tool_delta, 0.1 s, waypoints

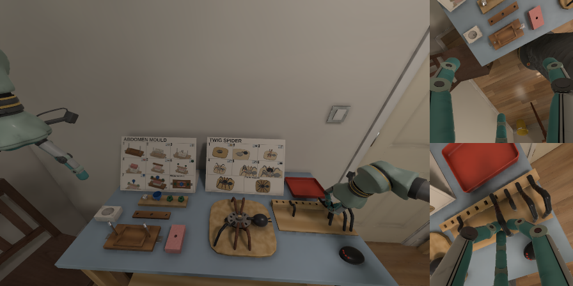R 478 515 384, 1 95 31, 46 27 -85, 10, tips 0 -9 147, 16 10 148, -10 5 146. L -395 233 257, 0 100 0, 100 0 -1, 142, tips 0 82 147, 71 -41 147, -71 -41 147. Base. Camera 629, 0 50 87, 100 0 0

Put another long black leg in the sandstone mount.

R506489463500501500490t500502499i495496498m502500499 L500500500500500500500 B500500500
